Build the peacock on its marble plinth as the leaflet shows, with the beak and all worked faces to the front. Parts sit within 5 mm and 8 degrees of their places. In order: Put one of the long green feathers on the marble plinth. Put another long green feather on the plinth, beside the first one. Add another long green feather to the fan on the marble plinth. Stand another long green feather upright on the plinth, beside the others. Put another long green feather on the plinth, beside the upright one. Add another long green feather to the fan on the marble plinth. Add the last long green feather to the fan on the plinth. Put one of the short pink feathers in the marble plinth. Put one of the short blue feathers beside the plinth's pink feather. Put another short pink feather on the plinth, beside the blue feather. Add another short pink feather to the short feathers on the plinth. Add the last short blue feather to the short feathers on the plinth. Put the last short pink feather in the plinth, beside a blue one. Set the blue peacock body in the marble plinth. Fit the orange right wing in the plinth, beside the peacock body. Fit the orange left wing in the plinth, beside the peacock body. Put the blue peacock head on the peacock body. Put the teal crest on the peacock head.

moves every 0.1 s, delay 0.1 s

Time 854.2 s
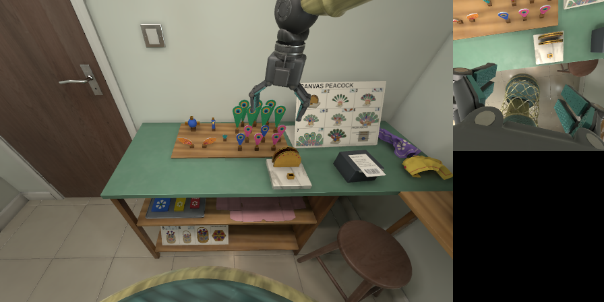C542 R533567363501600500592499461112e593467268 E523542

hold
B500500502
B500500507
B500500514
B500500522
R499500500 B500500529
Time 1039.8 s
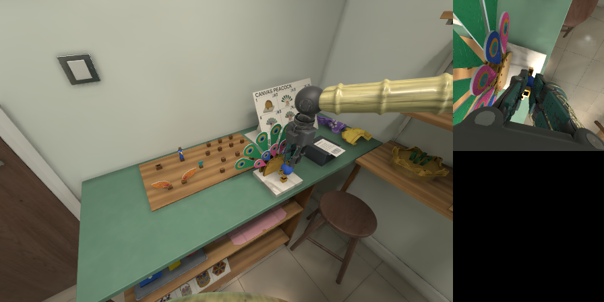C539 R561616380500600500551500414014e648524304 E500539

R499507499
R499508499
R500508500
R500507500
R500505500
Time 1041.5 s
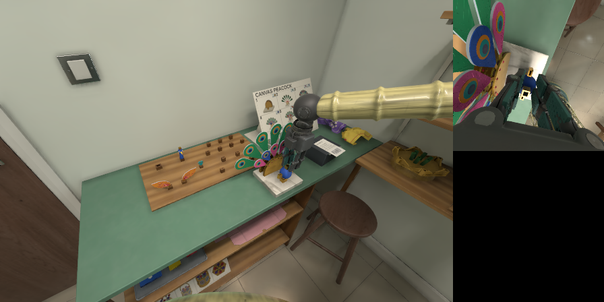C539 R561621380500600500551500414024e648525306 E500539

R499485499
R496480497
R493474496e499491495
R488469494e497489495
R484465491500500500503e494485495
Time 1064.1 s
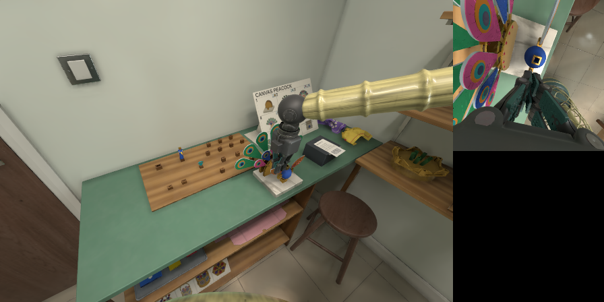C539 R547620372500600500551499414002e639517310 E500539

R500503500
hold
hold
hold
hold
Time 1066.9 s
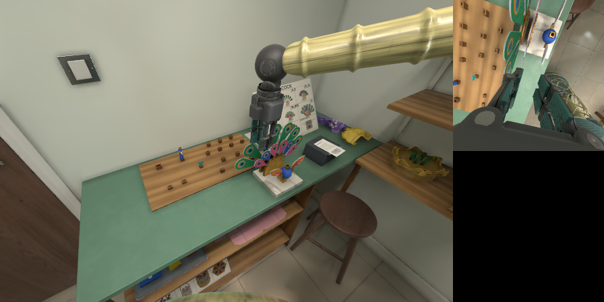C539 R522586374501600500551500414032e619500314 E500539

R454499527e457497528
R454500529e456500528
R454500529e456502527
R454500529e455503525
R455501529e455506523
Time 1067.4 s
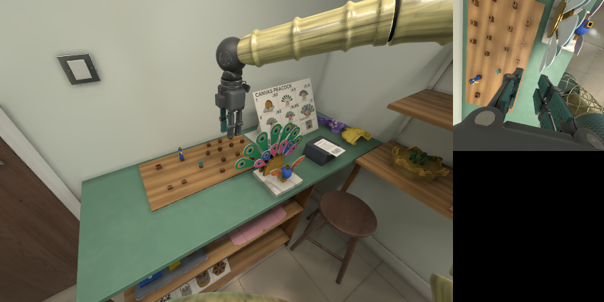C539 R497586389500600499551499414032e594500329 E500539

R455503529e455509522
R457507527e456511521
R458513525e458513520
R460518523e460516519
R463524522e462519518
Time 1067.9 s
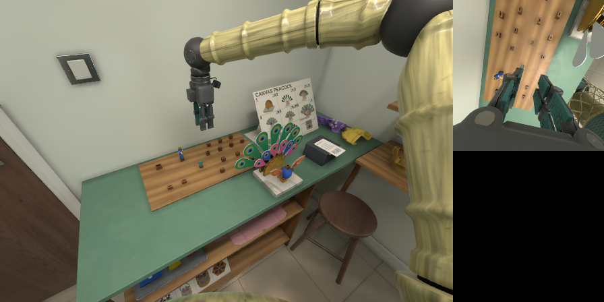C539 R473590404500600499551499414032e569507341 E500539

R465531519e464522517
R468535517e467524516
R472537514502500500500e471524514
R476537512e475523512
R481533509
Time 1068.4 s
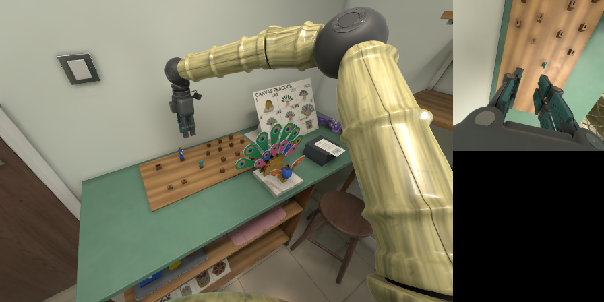C539 R455607413501600500551500414032e551520350 E500539

R486528507501501501500
R491522505
R495516503
R497509501
R499504500
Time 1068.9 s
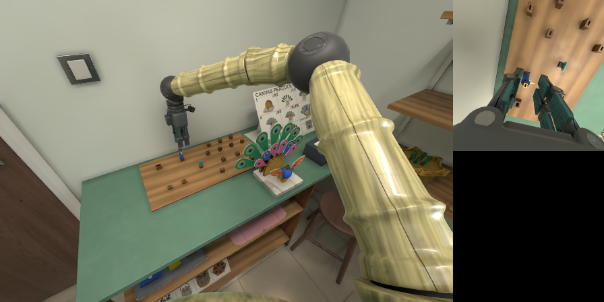C539 R448620415500600500550500413032e545525352 E500539

R501501500
Re503502501
hold
hold
R499501500
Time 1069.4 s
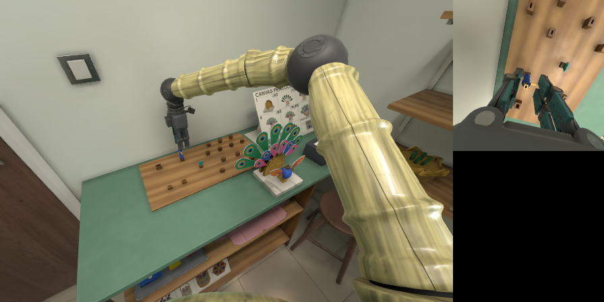C539 R448621416500600501550501413032e545526353 E500539

R500503500
R500506500
R500507500
R500508500
R500508500
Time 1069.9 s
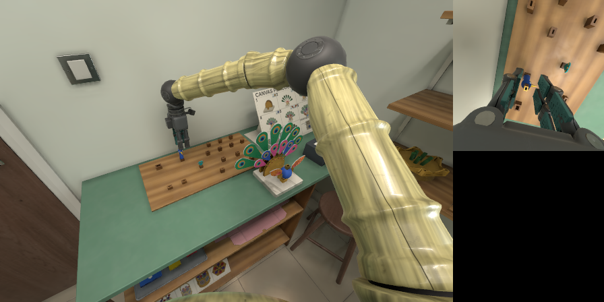C539 R448624416500600501550501413032e545527353 E500539

R500506500
R500503500
R501501500
R501500500500500500468
R500500500
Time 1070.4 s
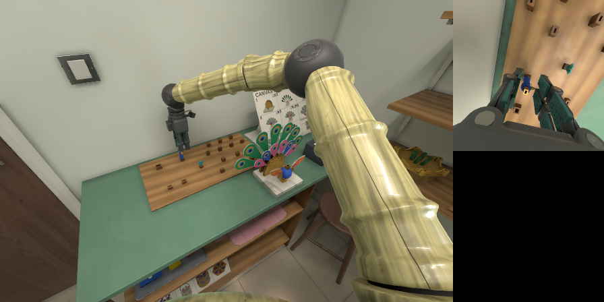C539 R449626416500600501550501413032e545528354 E500539

hold
hold
hold
hold
R500498499
R500496499
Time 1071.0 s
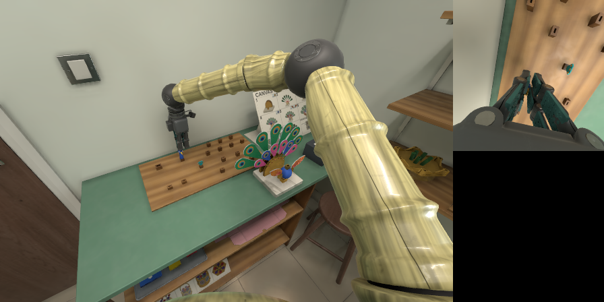C539 R449626416500600501550501413008e545528353 E500539

R500491500e502499500
R500485500e502497499
R501479500e502492497
R501474499e503488495
R504468497e506484493
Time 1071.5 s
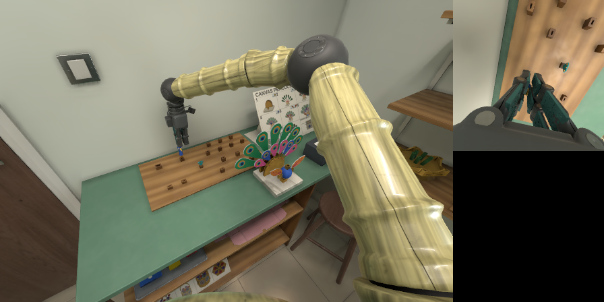C539 R449618416500600501550501413008e546524352 E500539

R508463496e510481492
R513459496e514480491
R517456495e517478489
R520456493e520477487
R524455492e523477486
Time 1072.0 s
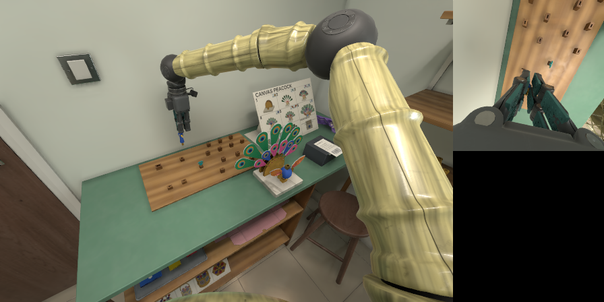C539 R455596413499600501550501413008e555512346 E500539

R527456491499499499500e525479486
R529458490e527480485
R532464489e530481484
R536470487e534483483
R539477485e537486483
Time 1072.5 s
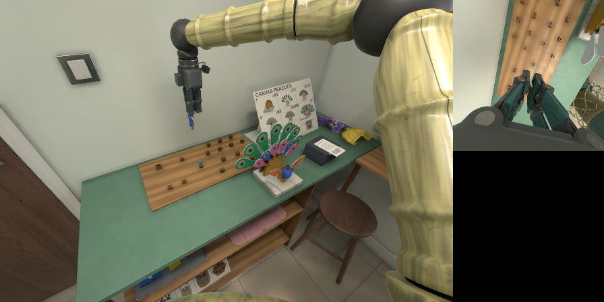C539 R471574408500600501551501414008e571501337 E500539

R542484483e540489482
R545490481e544492481
R548495479e546494480
R550499479e547497479
R550500478e547499478
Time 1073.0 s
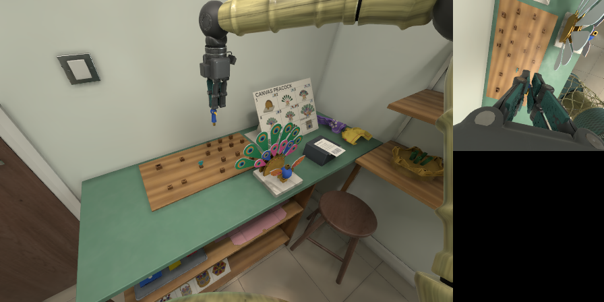C539 R498568397500600501551501414008e596497326 E500539

R550501478e546501476
R550501478e545503475
R550501478e545506474
R549501479e543507473
R548505482e541510475
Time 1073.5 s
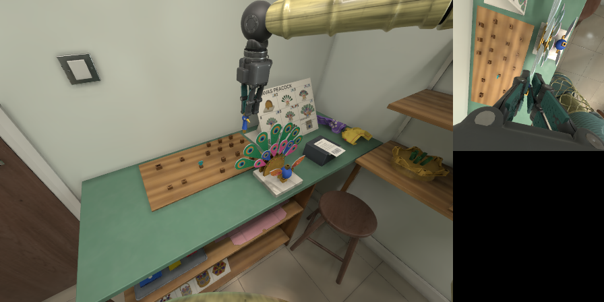C539 R523568386500600501551501414008e621499311 E500539

R547510485e538513477
R544517488e535516480
R541522492e531519483
R537527496e526519488
R532531500e522519492
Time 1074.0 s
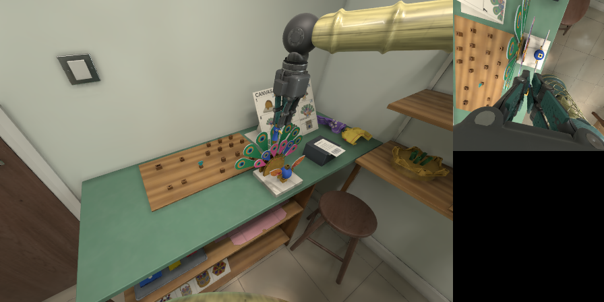C539 R547576379500600500551500414008e640508300 E500539

R526533502e517519496
R521533503e513518499
R515529502e510514500
R510523502e507510501
R505517501e503507502
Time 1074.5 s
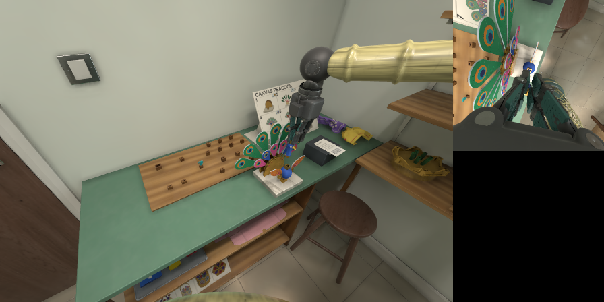C539 R559593380500600500551500414008e647517299 E500539

R502512500e502505501
R501507500
R500503500
hold
hold
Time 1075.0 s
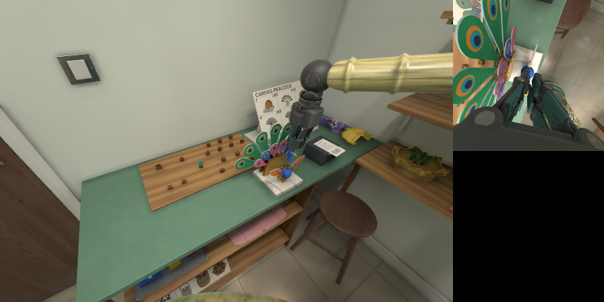C539 R560598380500600500551500414008e648518300 E500539

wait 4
R499500499
hold
hold
R499499500
hold
hold
hold
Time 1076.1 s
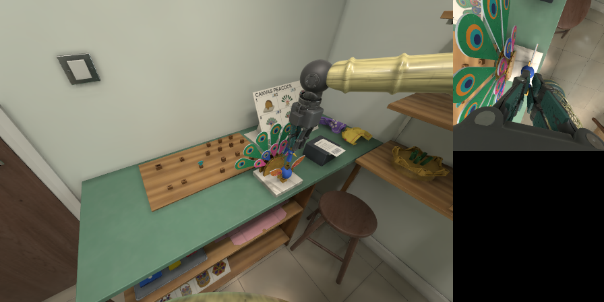C539 R560598380500600500551500414008e648518300 E500539

hold
R501502500
R501504500
R501506500
R500506500
R499507499
R499507499
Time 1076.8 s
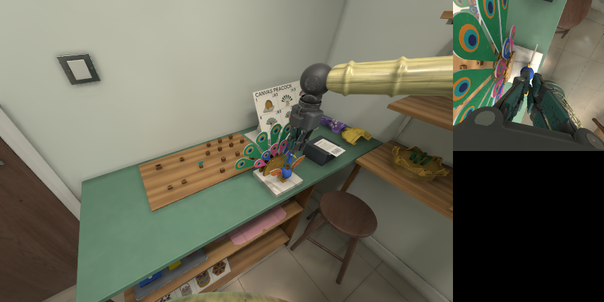C539 R561601380500600500551500414008e648519300 E500539

R500507500
R500506501
R499504500
R499502500
hold
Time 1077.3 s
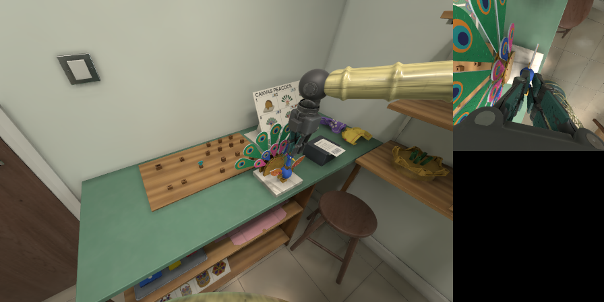C539 R561604380500600500551500414008e648519301 E500539

R500500500
hold
hold
R499500499500499500511
hold
R500500500
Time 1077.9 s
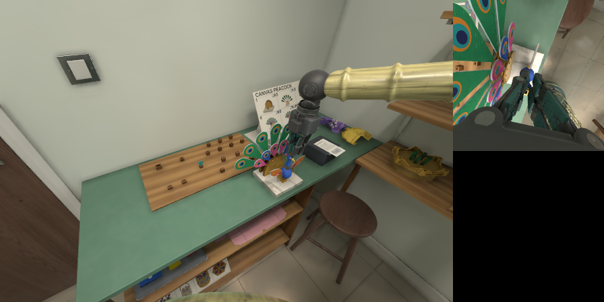C539 R561604380500600500551500414019e648519301 E500539

hold
hold
hold
R499497500
R499495500e500501500
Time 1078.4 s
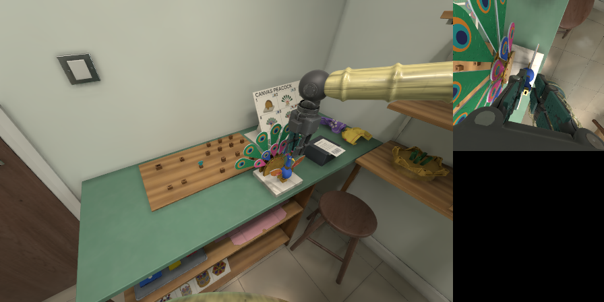C539 R561604380500600500551500414019e648519301 E500539

R499490500e500500499
R498486500e498496499
R493480500e495491500
R487476500500500499500e491488502
R480472500e486484504
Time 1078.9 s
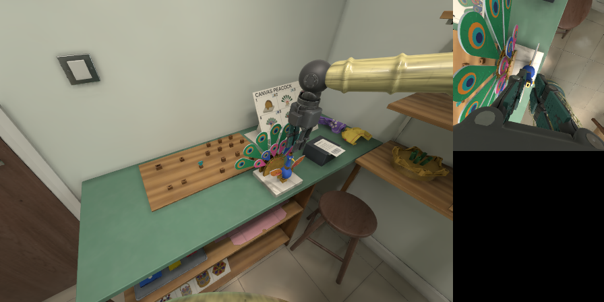C539 R558595380500600500551500414019e646516301 E500539

R474469501501500499507e480480507
R467471503501500498500e474478512
R460476506e467479518
R453482510501501498500e462480522
R451486512e458481524
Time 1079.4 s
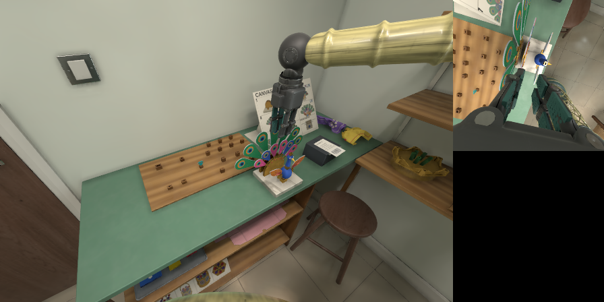C539 R539581383504600502551500414026e630505309 E500539

R449491514501500499500e456484525
R449495516501500498500e454488526
R449499517502500498500e453492526
R449502518e453494525
R452508517502500499500e454498524
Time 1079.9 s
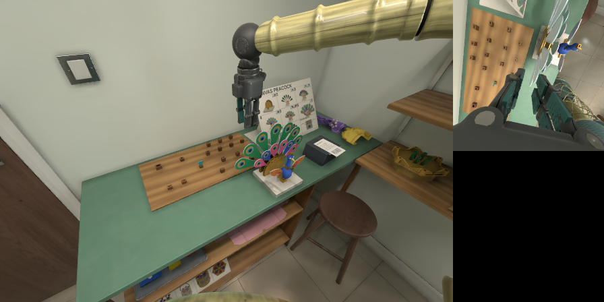C539 R511579392507600503550499414026e604498323 E500539

R456514516502500498500e457502523
R460522514e460506522
R464529512502500499500e464508520
R469537510502500498500e467512520
R473542509502500498500e469515520
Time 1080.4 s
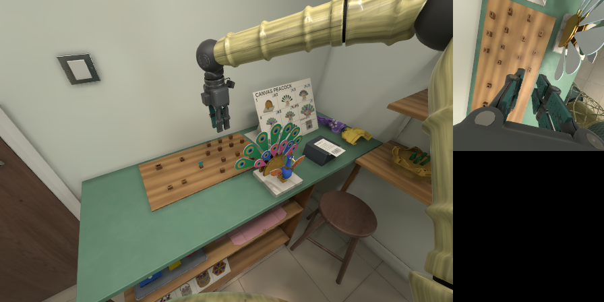C539 R489592399511599505550499414026e582502335 E500539

R475547508502500499500e471517519
R477549507502500499500e472519518
R479547505502500499500e473520517
R481544505502500499500e476520515
R486539504e480518513
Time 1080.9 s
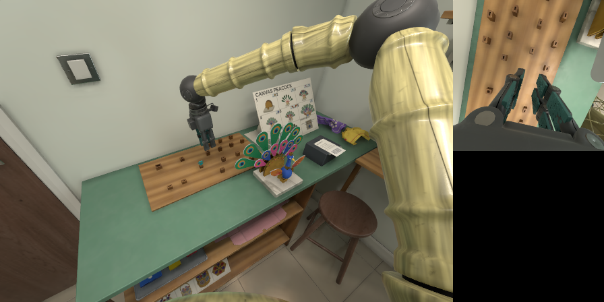C539 R476617403514599508550500413026e566512345 E500539

R490533503501500499500e484515510
R494524502e489512508
R496517501e493509505
R498510501e497505503
R500505501
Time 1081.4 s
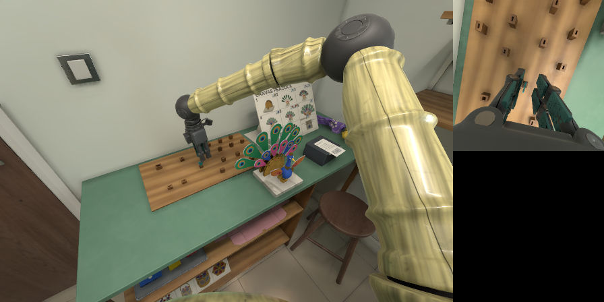C539 R473630404515599508550500413026e560519349 E500539

R500502500
hold
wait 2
R500501500
R500503500
R500507500
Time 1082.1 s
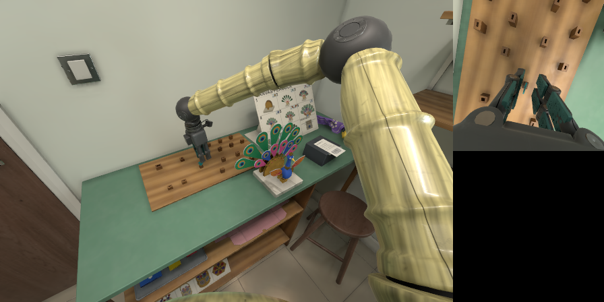C539 R473631404515599508550500413026e560519350 E500539

R500510499
R499512499501500500500
R499512499e499506503
R500509499
R500505500
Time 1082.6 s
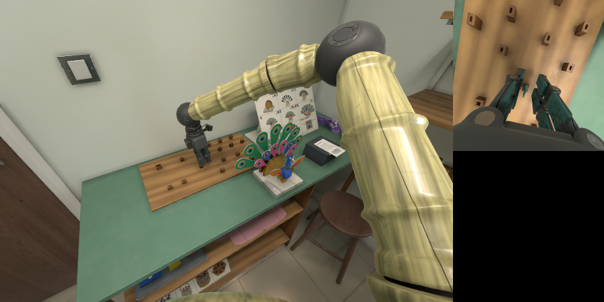C539 R473637404515598509550501413026e559522351 E500539

hold
hold
R500500500500500500474
hold
hold
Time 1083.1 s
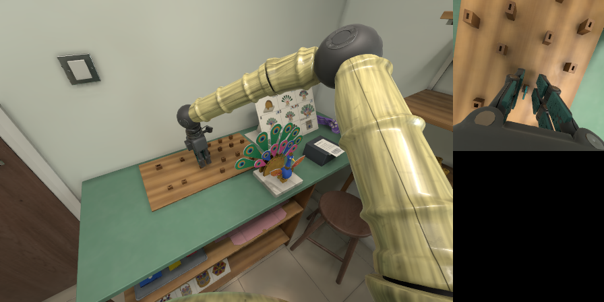C539 R473638404515598509550501413020e558522351 E500539

hold
hold
hold
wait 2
R500498499
R500495499
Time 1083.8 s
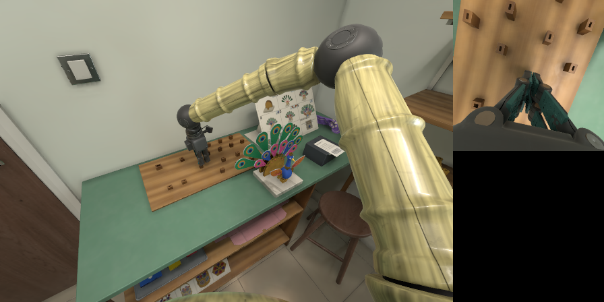C539 R473637404515598509550501413002e558522351 E500539

R500490500
R500485500
R501478499e506491495
R503472498e509488493
R508465498e512483490
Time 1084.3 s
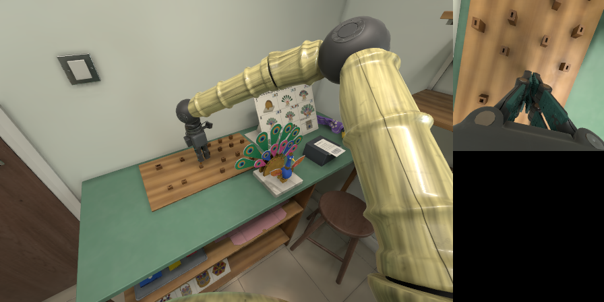C539 R473627403515598510550501414002e561517348 E500539

R511459497e516480487
R515456495e519479485
R518454495e522478483
R522453494e525477482
R526453493e527478480
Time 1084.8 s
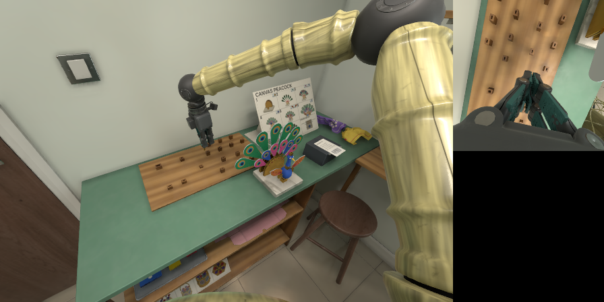C539 R481606401514598510550501414002e572504339 E500539

R528456491e529480479
R531460490e531483479
R535467489e533486478
R539474488e536489477
R543481485e539492477
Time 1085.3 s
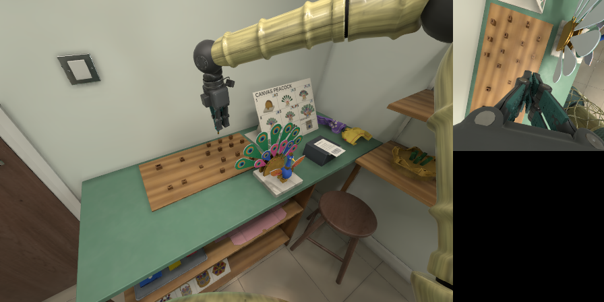C539 R498584396514598510550501414002e591495327 E500539

R546487483e542495476
R549494482e545499475
R551499482500499500500e547503474
R553502483e547506474
R553504483499500499500e545508474
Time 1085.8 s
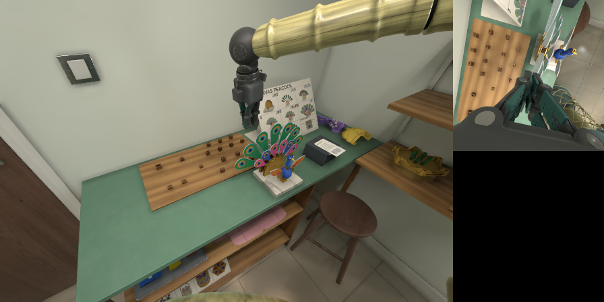C539 R527580386514598511551502414002e616496313 E500539

R552506486e542511474
R550510489e539514475
R545513492e535516479
R539516494e529515484
R530517497e522513489
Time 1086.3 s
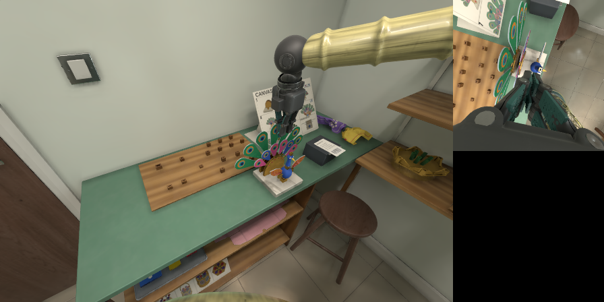C539 R551584380514599510551501414002e636503300 E500539

R522516498e516512493
R514515499
R507512500
R502508500
R500505500
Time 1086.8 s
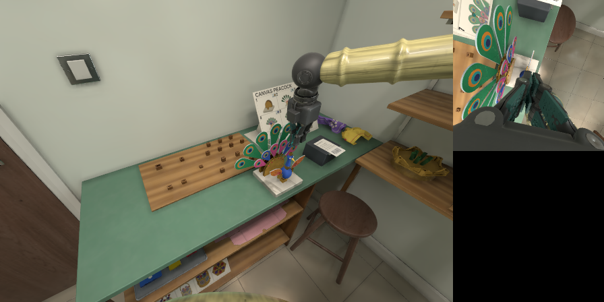C539 R560592379515598509551501414002e641508298 E500539

hold
hold
hold
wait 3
R500503500
R500506501
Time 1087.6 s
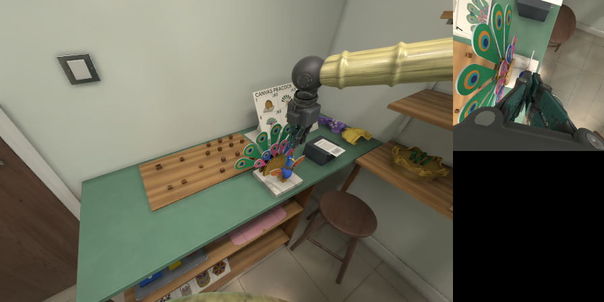C539 R560594379515598510551501414002e641508299 E500539

R500508501
R500507500
R500507499
R500507500e502505502
R499506500e503505502
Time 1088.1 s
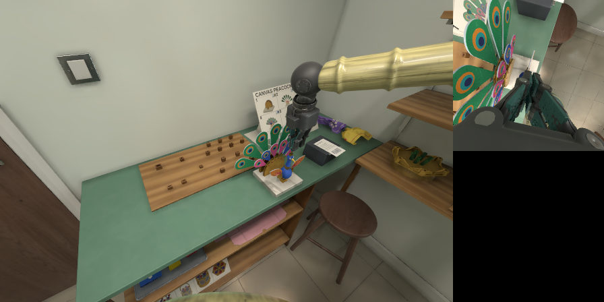C539 R561598380515598509551501414002e642509300 E500539

R499503500
hold
hold
R500500500501500500510
R500500500500500500507
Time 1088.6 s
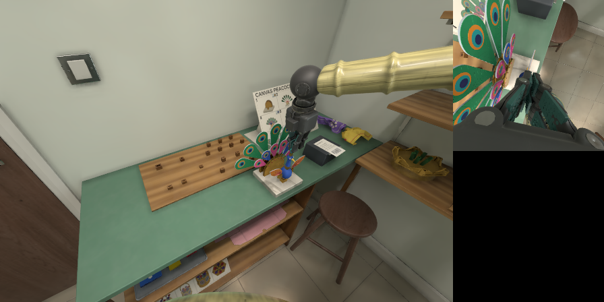C539 R560599380515598510551501414002e642510300 E500539

R500499500500500500500
R499499500
hold
hold
hold
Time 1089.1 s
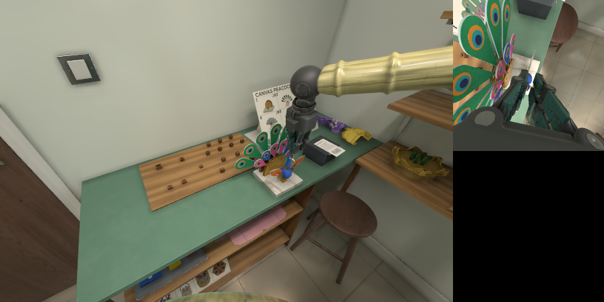C539 R560599380515598510551501414013e642510300 E500539

R500498500
R500495500
R499490500
R499485499
R498480498
R496476496500500500540e499494494
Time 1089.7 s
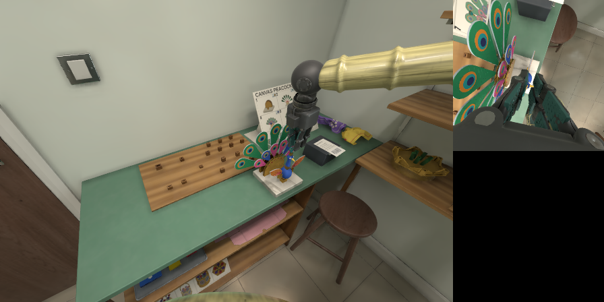C539 R560594379515598510551501414013e641507298 E500539

R492474492500500500540e498492494
R487474487500500500540e496489493
R481476481500500500540e493486493
R477479477500500500540e491485494
R474484475499500500540e490486496
